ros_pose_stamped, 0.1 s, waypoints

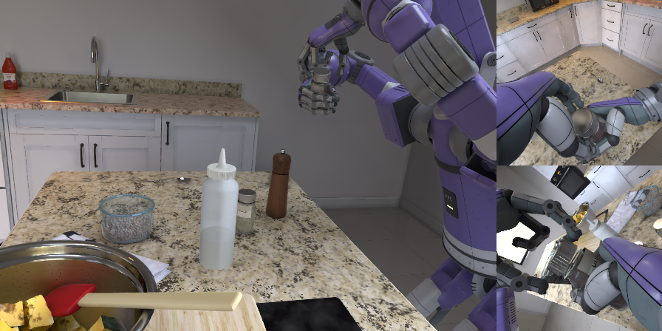R 364 -58 1231, -42 89 -15, 88 37 -29, 0, tips 16 39 120, 19 50 121, 5 45 120, -11 47 119. L 389 -78 1293, -18 -31 -93, -97 19 12, 56, tips 15 -11 124, 24 -83 126, 7 -82 125, -10 -41 66. Camera 697 848 1353, -15 -94 -30, -99 13 8
right_pose: {position: {x: 0.3643, y: -0.0583, z: 1.2315}, orientation: {x: -0.494, y: -0.574, z: -0.265, w: 0.597}}
right_gripper: {position: 0.0000}
right_thumb: {thumb_x: 0.0160, thumb_y: 0.0392, thumb_z: 0.1204}
right_index: {index_x: 0.0194, index_y: 0.0498, index_z: 0.1212}
right_middle: {middle_x: 0.0052, middle_y: 0.0447, middle_z: 0.1204}
right_ring: {ring_x: -0.0114, ring_y: 0.0472, ring_z: 0.1195}
left_pose: {position: {x: 0.3889, y: -0.0784, z: 1.2930}, orientation: {x: 0.633, y: -0.753, z: 0.062, w: 0.171}}
left_gripper: {position: 0.0564}
left_thumb: {thumb_x: 0.0149, thumb_y: -0.0112, thumb_z: 0.1244}
left_index: {index_x: 0.0239, index_y: -0.0826, index_z: 0.1255}
left_middle: {middle_x: 0.0068, middle_y: -0.0825, middle_z: 0.1249}
left_ring: {ring_x: -0.0100, ring_y: -0.0406, ring_z: 0.0660}

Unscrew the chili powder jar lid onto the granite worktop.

right_pose: {position: {x: 0.3639, y: -0.0584, z: 1.2317}, orientation: {x: -0.494, y: -0.573, z: -0.264, w: 0.599}}
right_thumb: {thumb_x: 0.0199, thumb_y: 0.0711, thumb_z: 0.1036}
right_index: {index_x: 0.0199, index_y: 0.0348, index_z: 0.1141}
right_middle: {middle_x: 0.0047, middle_y: 0.0423, middle_z: 0.1190}
right_ring: {ring_x: -0.0110, ring_y: 0.0443, ring_z: 0.1181}
left_pose: {position: {x: 0.3897, y: -0.0803, z: 1.2937}, orientation: {x: 0.266, y: -0.947, z: 0.130, w: 0.128}}
left_gripper: {position: 0.0569}
left_thumb: {thumb_x: 0.0151, thumb_y: -0.0102, thumb_z: 0.1240}
left_index: {index_x: 0.0240, index_y: -0.0833, index_z: 0.1254}
left_middle: {middle_x: 0.0068, middle_y: -0.0830, middle_z: 0.1250}
left_ring: {ring_x: -0.0099, ring_y: -0.0406, ring_z: 0.0652}
